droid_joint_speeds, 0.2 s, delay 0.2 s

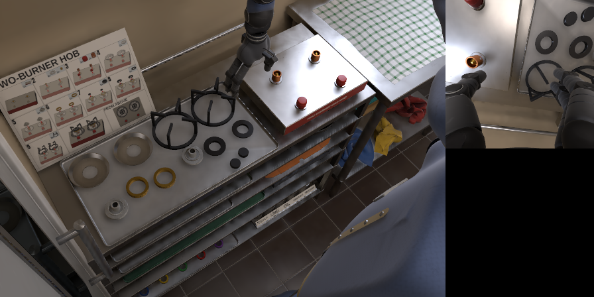R joints 103 48 -117 111 -72 2 66, 706 -307 146, 0 0 -100, 8 100 0, 134, tips 0 -79 177, 15 77 178, -15 77 178. Torso joints 831. Base. Camera 143 457 1229, 34 -40 -85, -71 -70 4

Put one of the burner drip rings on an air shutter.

[-0.05, -0.37, 0.06, -0.13, 0.07, 0.06, 0.07, 0.20, 0.000, 0.032, 0.008, 0.000, -0.034, 0.008, 0.000, -0.033, 0.008, 0.008, 0.000, 0.000, 0.00]
